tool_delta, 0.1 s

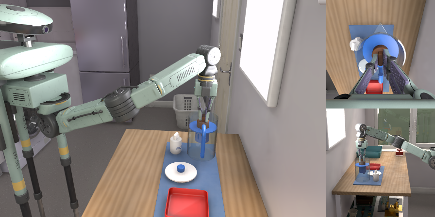R 164 426 939, 0 100 0, 99 0 -12, 11. Base. Camera 615, 0 39 92, 100 0 0

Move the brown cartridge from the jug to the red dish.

R500500492500500500489 B500500500
